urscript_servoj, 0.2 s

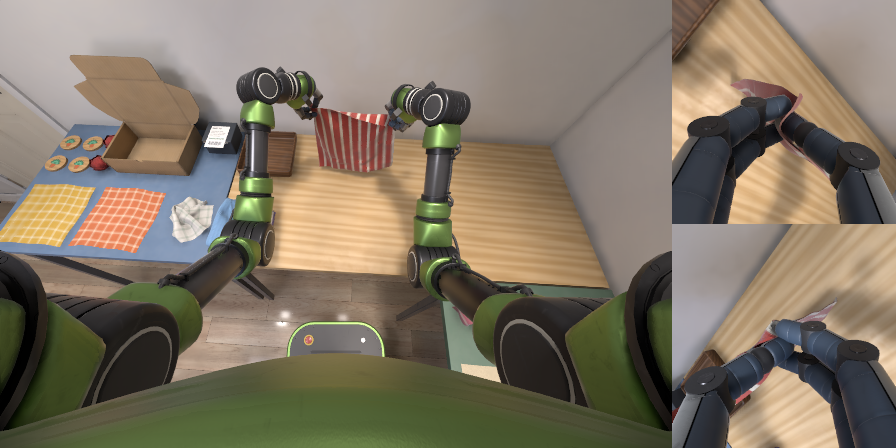R joints 1 25 108 29 -73 137, 709 -174 298, 50 3 -87, -63 -67 -39, 0, tips 0 -1 143, 12 3 146, -12 -1 144. L joints -5 33 93 39 -70 130, 755 71 300, 46 -21 -86, 46 -77 43, 0, tips 0 2 145, 12 -3 146, -12 -4 147. Torso joints 643. Base. Head 0 63. Camera 98 0 829, 45 0 -89, 0 -100 0
servoj([0.0140, 0.4335, 1.8860, 0.5051, -1.2724, 2.3855]) # right
rq_move(255) # right
set_thumb([0.000, -0.001, 0.143]) # right
set_index([0.012, 0.003, 0.146]) # right
set_middle([-0.012, -0.001, 0.144]) # right
servoj([-0.0909, 0.5840, 1.6149, 0.6873, -1.2141, 2.2677]) # left
rq_move(255) # left
set_thumb([0.000, 0.002, 0.145]) # left
set_index([0.012, -0.003, 0.146]) # left
set_middle([-0.012, -0.004, 0.147]) # left
set_torso([0.643])
set_base([0.000, 0.000, 0.0000])
set_head([0.0006, 1.0989])

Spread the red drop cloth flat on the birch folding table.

servoj([0.0164, 0.4913, 1.7955, 0.5477, -1.2187, 2.4002]) # right
set_thumb([0.000, 0.021, 0.128]) # right
set_index([0.012, -0.020, 0.133]) # right
set_middle([-0.012, -0.019, 0.133]) # right
servoj([-0.1095, 0.5460, 1.7048, 0.5206, -1.1704, 2.4338]) # left
set_thumb([0.000, -0.027, 0.126]) # left
set_index([0.012, 0.019, 0.133]) # left
set_middle([-0.012, 0.021, 0.133]) # left
